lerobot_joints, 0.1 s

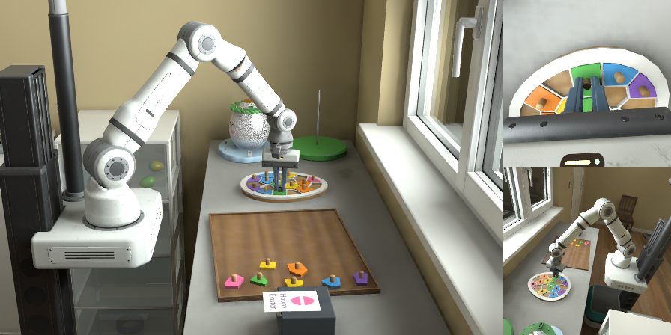R joints -30 37 102 0 41 -52, 529 273 35, -1 0 -100, -99 13 1, 11. Torso joints 409. Camera 407 -1610 809, 2 94 -35, 100 -2 0
{"j1.pos": -30.1, "j2.pos": 37.5, "j3.pos": 101.8, "j4.pos": 0.2, "j5.pos": 41.0, "j6.pos": -52.3, "grip.pos": 10, "t1.pos": 409.2}

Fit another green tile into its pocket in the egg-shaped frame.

{"j1.pos": -30.1, "j2.pos": 37.4, "j3.pos": 101.9, "j4.pos": 0.2, "j5.pos": 40.9, "j6.pos": -52.3, "grip.pos": 21, "t1.pos": 409.2}
